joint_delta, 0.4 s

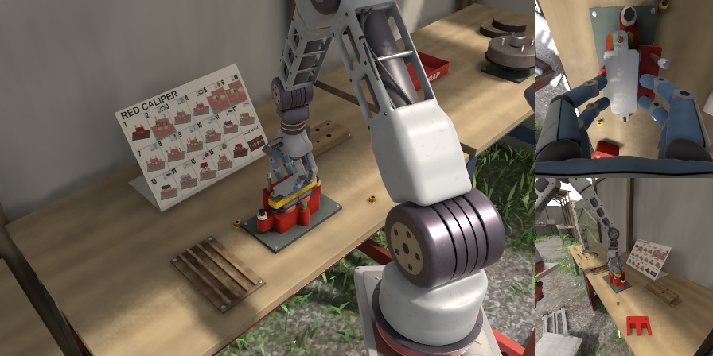R joints 68 42 108 0 29 -19, 399 -496 961, 0 -1 -100, 66 -75 1, 45, tips 18 -30 146, 18 30 146, -18 30 146, -18 -30 146. Torso joints 548. Base. Camera 420 529 1752, 4 -79 -61, -100 -1 -5

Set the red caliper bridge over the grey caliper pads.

R511468497500534549509t500494500i500506500m500506500r500494500 B500500500
